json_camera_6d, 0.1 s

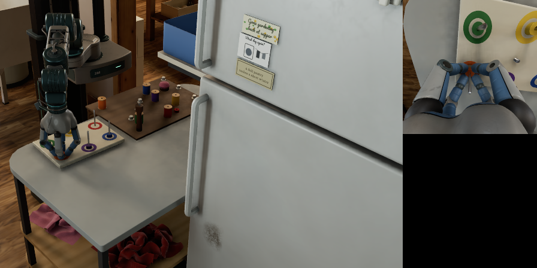R -461 57 1626, -7 84 54, 99 -1 16, 18, tips 0 -18 157, 18 0 158, 0 19 158, -18 0 158. Camera 988, 7 -84 -54
{"arm": {"position": [-0.461, 0.057, 1.626], "rotation": [-0.139, -0.545, 0.827, 0.988, -0.015, 0.157], "gripper": 0.018, "thumb": [0.000, -0.018, 0.157], "index": [0.018, 0.000, 0.158], "middle": [0.000, 0.019, 0.158], "ring": [-0.018, 0.000, 0.158]}}

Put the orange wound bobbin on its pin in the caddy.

{"arm": {"position": [-0.461, 0.056, 1.625], "rotation": [-0.139, -0.545, 0.827, 0.988, -0.014, 0.157], "gripper": 0.025, "thumb": [0.000, -0.022, 0.157], "index": [0.022, 0.000, 0.158], "middle": [0.000, 0.024, 0.158], "ring": [-0.022, 0.000, 0.158]}}
